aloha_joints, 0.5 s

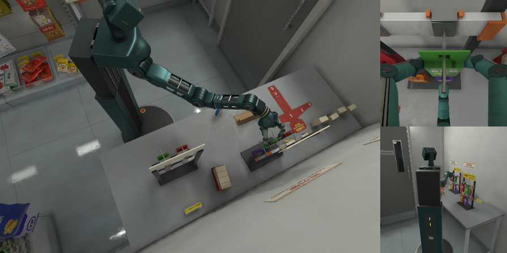R joints 16 64 59 -10 -51 148, 770 -288 267, 37 -62 -70, -92 -13 -37, 55, tips 0 -38 152, 35 20 153, -26 15 150. Torso joints 594. Base. Camera 305 -607 1226, 4 35 -94, 100 5 7
[0.280, 1.114, 1.029, -0.167, -0.882, 2.588, 0.37, 0.000, -0.038, 0.152, 0.035, 0.020, 0.153, -0.026, 0.015, 0.150, 0.594, 0.000, 0.000, 0.000]

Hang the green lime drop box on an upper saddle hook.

[0.279, 1.134, 1.004, -0.175, -0.896, 2.600, 0.27, 0.000, -0.031, 0.150, 0.027, 0.014, 0.151, -0.025, 0.015, 0.150, 0.594, 0.000, 0.000, 0.000]
